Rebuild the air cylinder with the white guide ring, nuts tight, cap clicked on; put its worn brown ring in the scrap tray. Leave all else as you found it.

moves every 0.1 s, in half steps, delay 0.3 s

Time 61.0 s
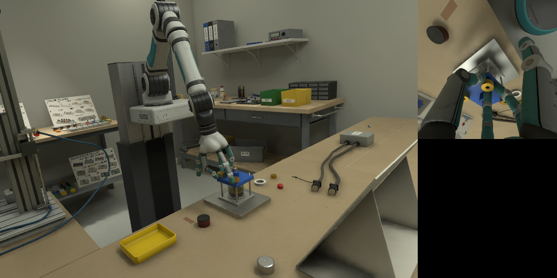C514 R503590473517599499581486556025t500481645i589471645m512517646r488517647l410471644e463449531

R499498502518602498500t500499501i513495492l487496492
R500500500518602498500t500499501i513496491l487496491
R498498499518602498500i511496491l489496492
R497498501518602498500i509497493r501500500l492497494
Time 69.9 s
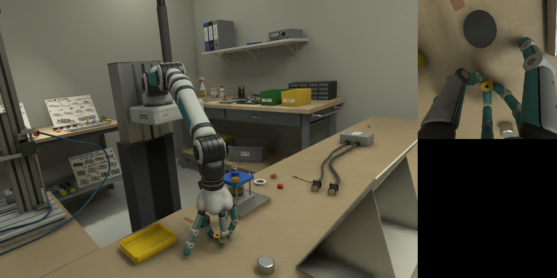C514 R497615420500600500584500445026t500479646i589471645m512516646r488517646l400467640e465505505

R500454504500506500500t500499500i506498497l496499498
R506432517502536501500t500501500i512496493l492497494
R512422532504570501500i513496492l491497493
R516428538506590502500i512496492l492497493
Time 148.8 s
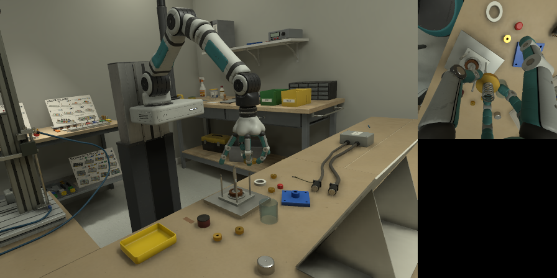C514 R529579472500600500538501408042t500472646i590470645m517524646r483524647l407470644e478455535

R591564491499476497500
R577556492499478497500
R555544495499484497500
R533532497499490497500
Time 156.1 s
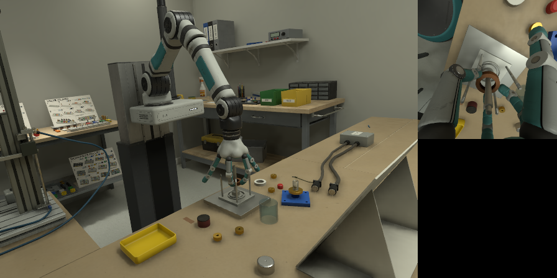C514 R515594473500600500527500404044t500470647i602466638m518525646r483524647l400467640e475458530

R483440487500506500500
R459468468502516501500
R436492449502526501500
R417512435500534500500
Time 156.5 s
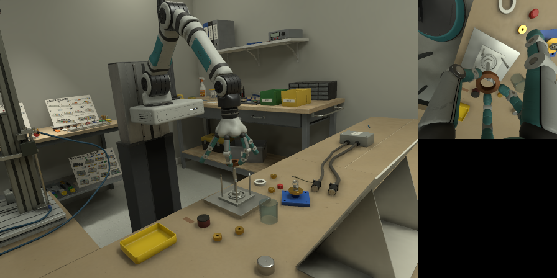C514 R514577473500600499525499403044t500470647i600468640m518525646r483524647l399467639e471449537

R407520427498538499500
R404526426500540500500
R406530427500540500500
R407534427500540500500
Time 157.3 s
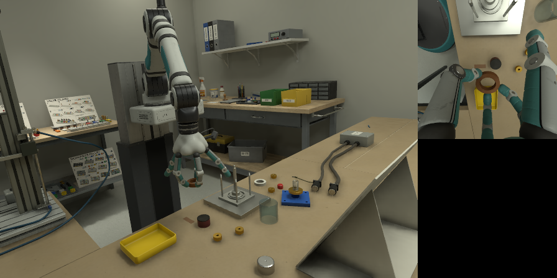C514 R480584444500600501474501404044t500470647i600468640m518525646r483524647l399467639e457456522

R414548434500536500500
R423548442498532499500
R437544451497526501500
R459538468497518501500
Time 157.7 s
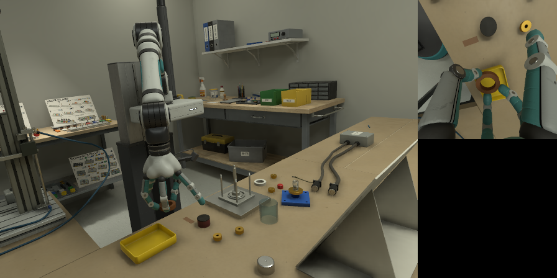C514 R460593428500600501447501415044t500470647i600468640m518525646r483524647l399467639e448469511

R478530483497510501500
R491514495
Rt500505498i499500500m498498500r502496499
hold
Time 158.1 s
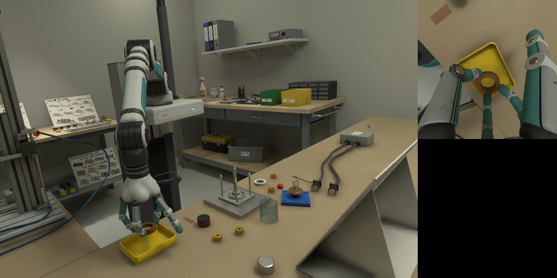C514 R448603419500600501433501425044t500470647i600468640m518525646r483524647l399467639e442483504

Ri498500501m497498499
R501498503
hold
hold
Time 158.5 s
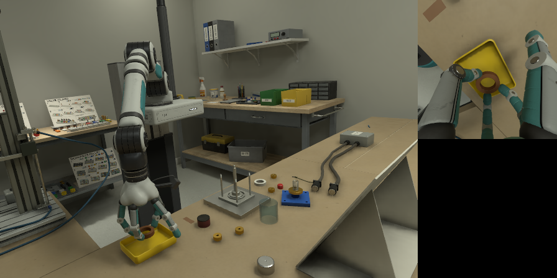C514 R447605418500600500433500426044t500470646i599468640m518525647r482524647l399467639e441485503

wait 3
R500496504
Rm499497499r503496498
hold
R501498503
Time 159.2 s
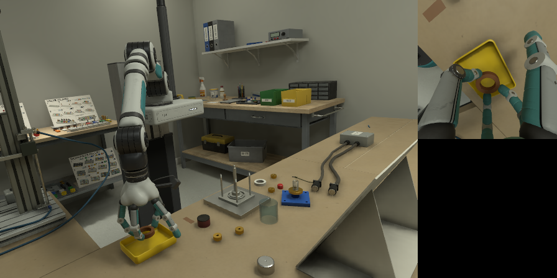C514 R448605418500600500433500426044t500470646i597468641m518525647r482524647l399467639e441485503

hold
R501500503
R503512503
R506526507
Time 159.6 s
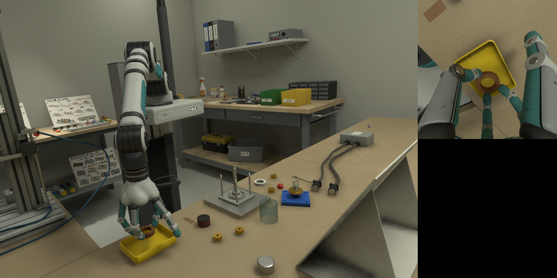C514 R448605418500600500433500426044t500470646i597468641m518525647r482524647l399467639e441485503

R504534506
R503534503
R501522503
R501510503t500503499r502498499l498499498
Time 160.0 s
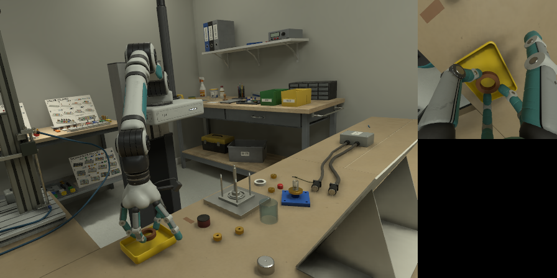C514 R449608419500600500433500426044t500470646i597468641m518525647r483524647l399467639e442487503

Rt500501500m499499500r501499500l499500499
R499498502t500499500m500501500r499500500l499500500
R499498502r499500500
Rt500499500m501501500r499501500
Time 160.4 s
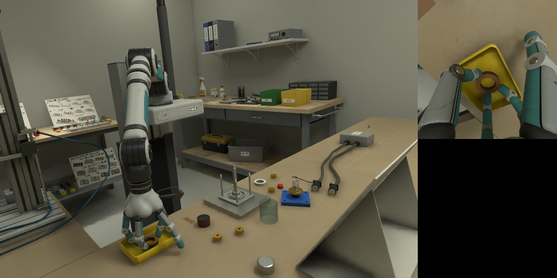C514 R449613419500600500433500426044t500470646i597468641m518525647r483524647l399467639e442491502

Rm501501500
Rt500497500m502503500r498503500
Rt500496500m502503500r498503500
Ri506498496r498504500l496498497
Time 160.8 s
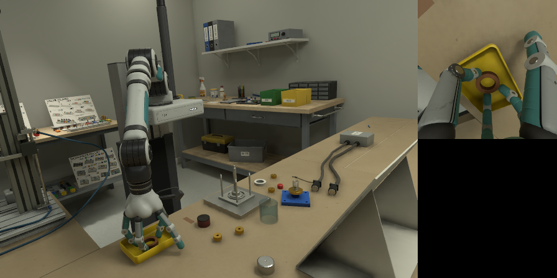C514 R449614419500600500433500426047t500468647i597468641m519526647r481525647l399467639e442491502

Ri510497493l492497494
R499494502i512497491l492497493
R499476504i509497493
R502456505t500499500i506498495
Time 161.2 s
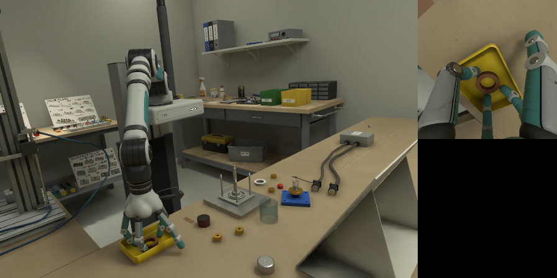C514 R449614419500600500433500426055t500465647i600467639m521529647r479528647l396466637e442491502

R515432516i503499497m501501500r499501499l494498494
R529420530t500499500l493498494
R550418548500498500500i502499498
R567428566501496498500i502499498l496499496
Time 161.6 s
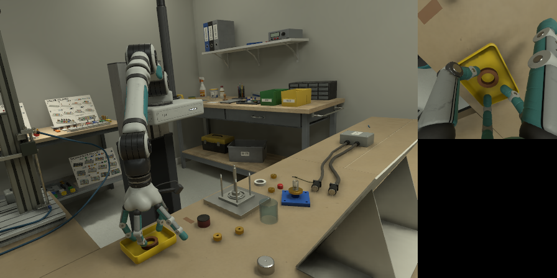C514 R449607419500600500433500426056t500464647i612464630m521529647r479530647l393465634e442487503

R577438573503496499500i504499496
R580448577502496501500i502500498l498500498
R582456579l496499496
R583462580500496500500l496499496
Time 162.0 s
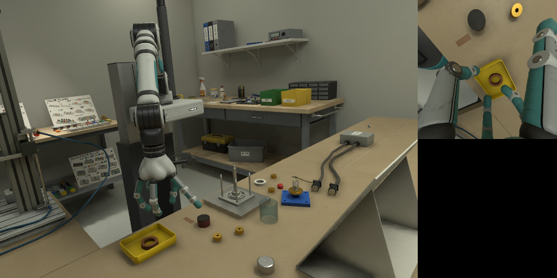C514 R461591431500600499434500425058t500463647i611464631m522530647r478530646l389464631e447469511

R585468581501496498500
R586472583503496499500
R586476583502496501500
R587480581502494501500
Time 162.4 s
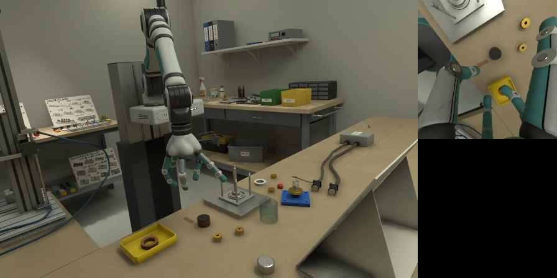C514 R479582447500600499437499423058t500463647i613464629m522530647r478530646l389464631e454456522

R587484581
R586488583501496498500
R586494583501496498500
R586500583501496498500
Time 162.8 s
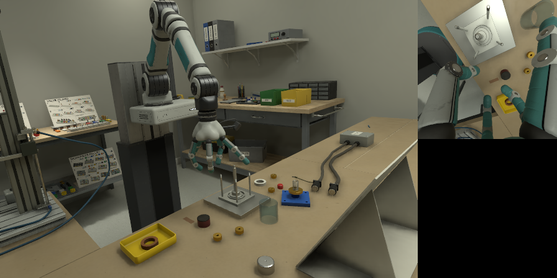C514 R498578465499600500439499421058t500463647i613464629m522530647r478530646l389464631e462448532

R586508583501496498500
R585514581501494498500
R583524580
R580538577503496499500
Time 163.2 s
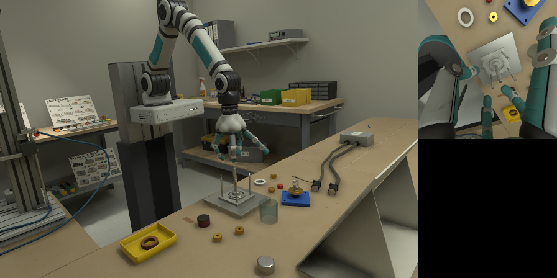C514 R518577484500600499441499419058t500463647i613464629m522530647r478530646l389464631e470445541

R572558569502496501500
R560574556
R537582537501498498500
R517580517
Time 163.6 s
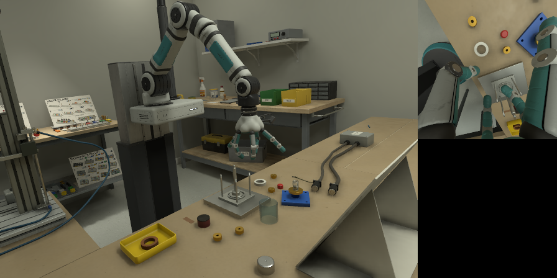C514 R536584501499600500444500417058t500463647i613464629m522530647r478530646l389464631e480447547

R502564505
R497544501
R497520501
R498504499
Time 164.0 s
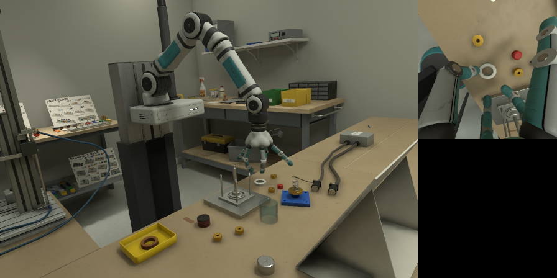C514 R543602508499600500445500416058t500463647i613464629m522530647r478530646l389464631e492458546

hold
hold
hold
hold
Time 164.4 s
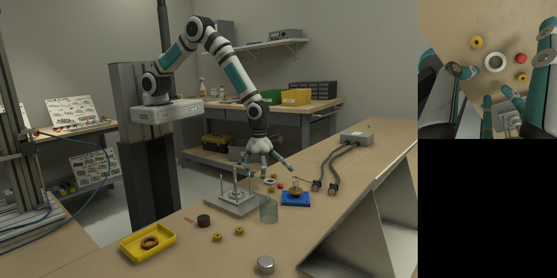C514 R544606508500600500445500416058t500463647i613464629m522530647r478530646l389464631e494462544

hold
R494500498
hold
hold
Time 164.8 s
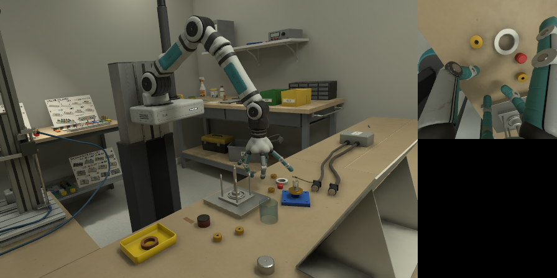C514 R544606508500600500445500416058t500463647i613464629m522530647r478530646l389464631e494462544

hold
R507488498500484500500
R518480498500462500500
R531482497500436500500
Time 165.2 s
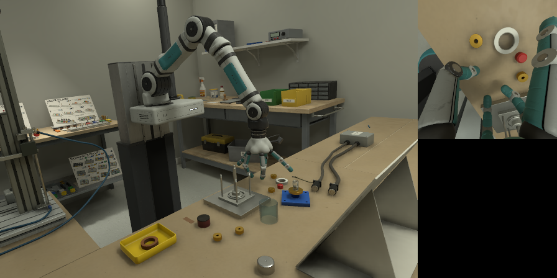C514 R543606508500600500445500416058t500463647i613464629m522530647r478530646l389464631e494462544

R544488495500414500500
R551494495500404500500
R551498495501402498500
R548504497501404498500
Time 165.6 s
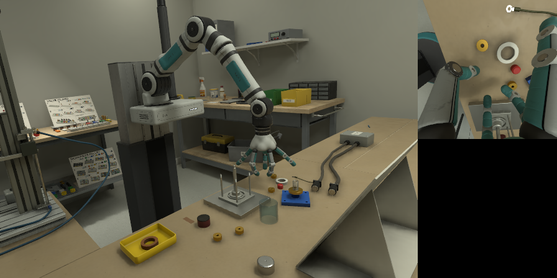C514 R549603507499600500478500402058t500463647i613464629m522530647r478530646l389464631e495462545

R544506495498412499500
R532510495498434499500
R520510497500456500500
R509506499501478498500
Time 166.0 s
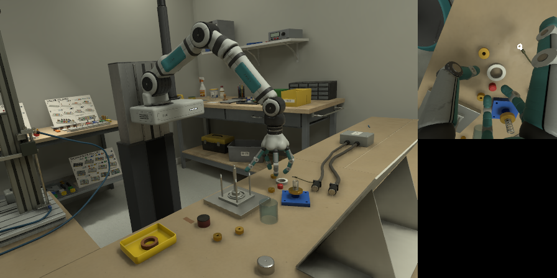C514 R560604506500600500549500413058t500463647i613464629m522530647r478530646l389464631e499468545

hold
hold
hold
hold
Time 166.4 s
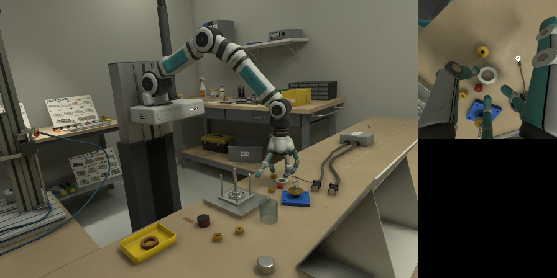C514 R564606506500600500571500430058t500463647i613464629m522530647r478530646l389464631e502472545

R497518501500500500500
R499538502
R499544502
R498534499
R496518499
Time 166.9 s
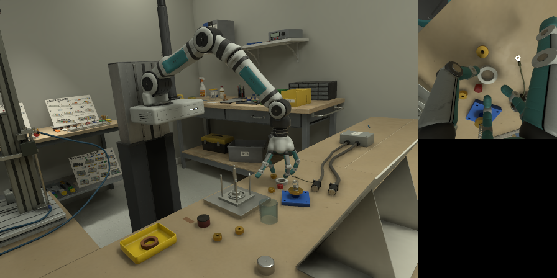C514 R564608506500600500571500430058t500463647i613464629m522530647r478530646l389464631e502473545

hold
hold
Rt500502500m498498500r501499500l498499498
Rt500506500m496495500r503496500
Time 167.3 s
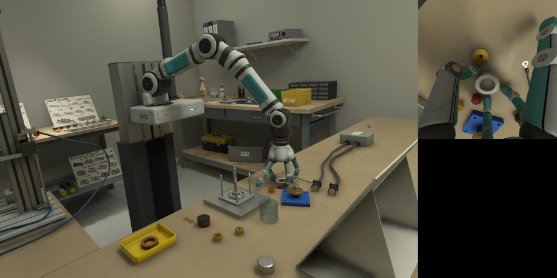C514 R565615506500600500571500430058t500463647i613464629m522530647r478530646l389464631e504479544

hold
Rt500506500m496495500r503496500
Rt500506500m496495500r503496500
Rt500501499m499499499r503496500
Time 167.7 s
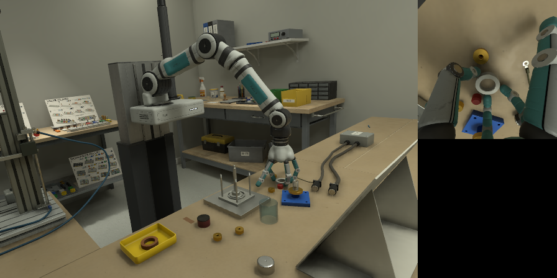C514 R564615506500600500571500430052t500467647i613464629m520527647r479528646l389464631e504478544

R497500501t500500499r503496500
Rt500505498i499500501m497496498r501499499l499500499
Rt500508498i494501505m496494499r501498499l502501501
Rl504501503
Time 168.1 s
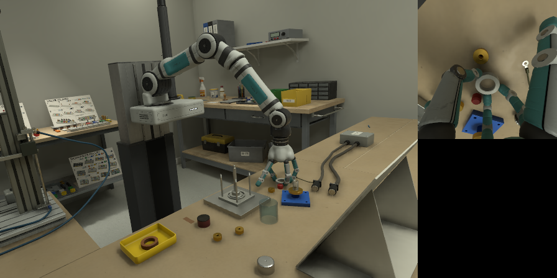C514 R564615506500600500571500430045t500470647i613464629m518525647r482525647l389464631e504478544

Ri494502505m497495498l504501503
Ri494502505r502497499l502500501
Ri494502505
R498498499t500506498i494502504l498499498
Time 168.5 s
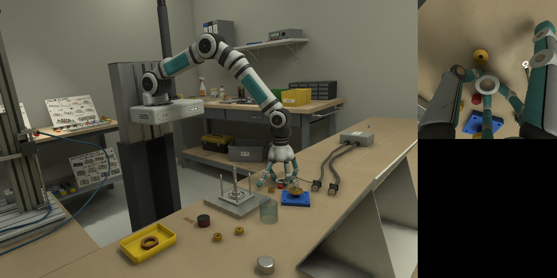C514 R564615506500600500571500430044t500471647i608465633m517525647r482525647l395466636e504478544

R498490499
R498480499i497501502
R496466499i497501502l496499497
R491450497500502500500
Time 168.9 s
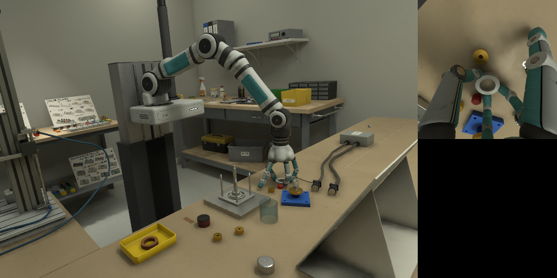C514 R564615506500600500571500430044t500471647i602467638m517525647r482525647l399467639e504478544

R475426487500508500500
R457408473500512500500
R434408459500518500500
R417420448502524501500
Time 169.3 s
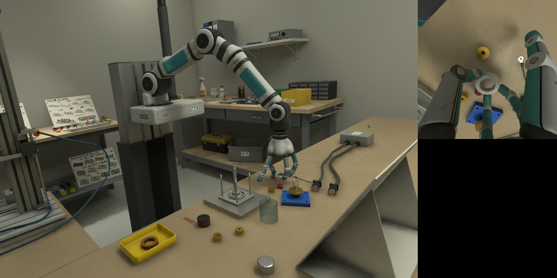C514 R563607505500600500570500429044t500471647i598468640m517525647r482525647l399467639e502474545

R407432440502528501500
R401444438500530500500
R398454437499530502500
R398460435499530502500m498494498r503497498
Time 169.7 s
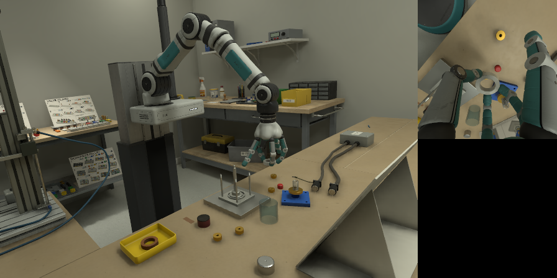C514 R549588496501600500558500419044t500471647i598468641m517525647r482525647l399467639e491459544

R405470439499528502500
R415482447500526500500
R435494461500520500500
R457500473499512502500
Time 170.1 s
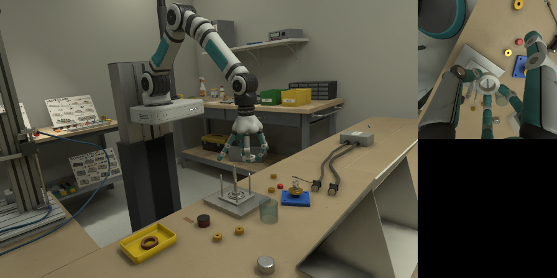C514 R527579481501600500539500408044t500471647i598468641m518525647r482525646l399467639e477450540

R480500486499506502500
hold
hold
R497500501
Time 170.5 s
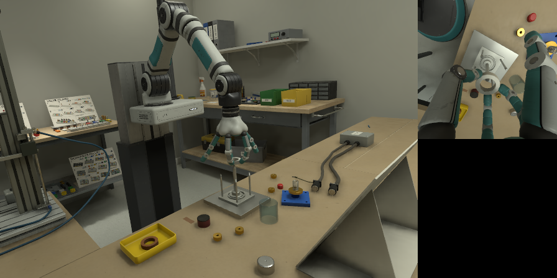C514 R515578473500600500527500404044t500471647i598468641m518524647r483525646l399467639e471448537

R497500501
hold
hold
hold
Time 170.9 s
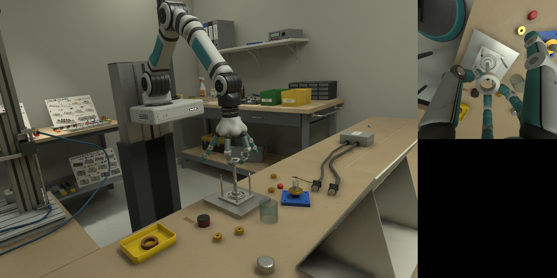C514 R515578473500600500526500403044t500471647i598468641m518524647r483525646l399467639e470448537

hold
R499498502
hold
Rr501497499
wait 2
R499518502
R501540503
R499562502
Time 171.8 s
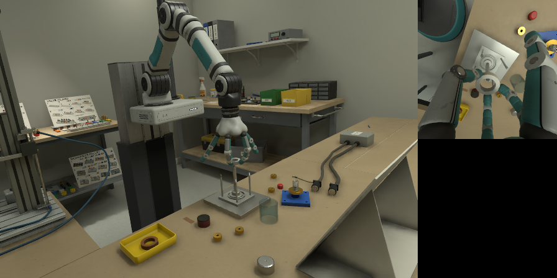C514 R515578473500600500526500403044t500471647i598468641m518524647r483525646l399467639e471448537

R498572499
R497576501
R497570501
R499554502
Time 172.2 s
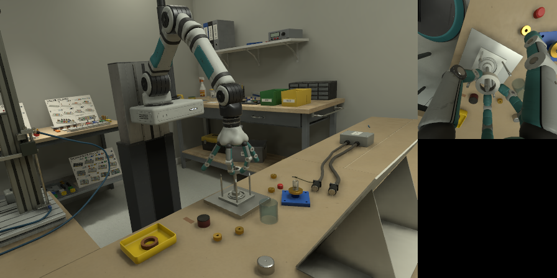C514 R516588474500600500526500403044t500471647i598468641m518524647r482525646l398467639e473453534

R497538501
R497526501
R497520501t500505498m498496499r501498499
R500510500t500502500m499499500r500499500l499500500
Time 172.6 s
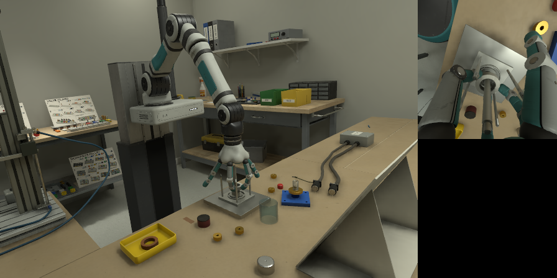C514 R516602474500600500526500403044t500471647i598468641m518524647r482525646l398467639e477461528

Rt500499500m501500500r500501500
Rm501500500
Rt500499500m501501500r499501500l500500501
Rt500499500
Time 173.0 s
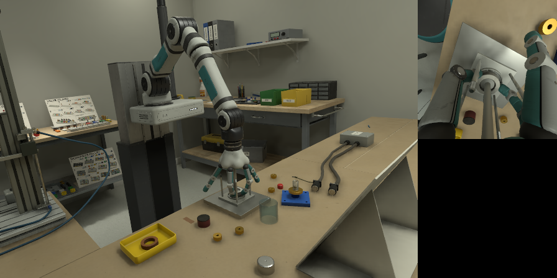C514 R516606474500600500526500403045t500470648i598468641m518525648r482525646l398467639e478464526

Rt500497500m502502500r498502500
Rt500494499i505498497m503504499r497504500l497499498
Rt500495499i510497493m502503499l492497493
Rt500498499i511497492r499501500l492497494
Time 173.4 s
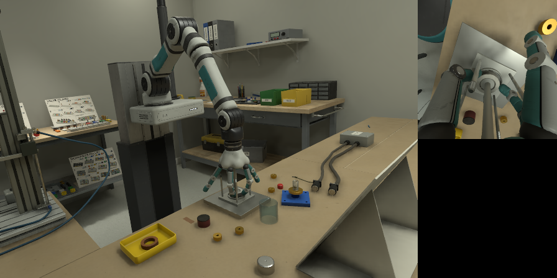C514 R516606474500600500526500403048t500469648i598468641m519526648r481526646l399467639e478464526

Ri509497493l495498496
Ri506498495l496499497
Ri504499497l495499496
Rl496499496
